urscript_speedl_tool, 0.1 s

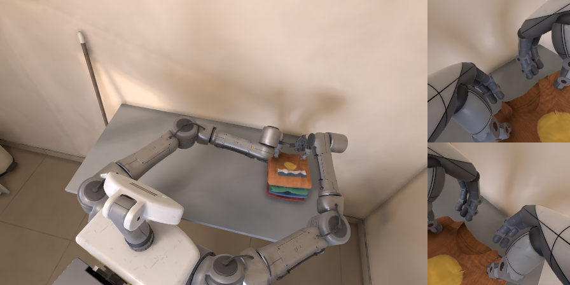R 419 1002 724, -19 98 -6, -7 5 100, 37, tips 14 24 134, 25 77 136, 6 77 136, -12 78 132. L 318 1003 736, 17 98 -11, -31 -5 -95, 43, tips 14 -21 134, 25 -80 135, 6 -81 135, -11 -81 131. Base. Camera 1104, 1 79 62, 100 -1 0

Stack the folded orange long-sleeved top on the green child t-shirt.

speedl(in_tool([0.001, 0.008, -0.009, -0.19, -0.06, -0.03]), a=5) # right
rq_move(152) # right
set_thumb([-0.010, -0.033, 0.000]) # right
set_index([0.000, 0.033, 0.000]) # right
set_middle([0.000, 0.033, 0.000]) # right
set_ring([0.000, 0.033, 0.000]) # right
speedl(in_tool([-0.005, -0.016, -0.006, 0.13, 0.02, 0.02]), a=5) # left
rq_move(131) # left
set_thumb([-0.011, 0.038, 0.000]) # left
set_index([0.000, -0.035, 0.000]) # left
set_middle([0.000, -0.034, 0.000]) # left
set_ring([0.000, -0.035, 0.000]) # left
set_base([0.000, 0.000, 0.00])
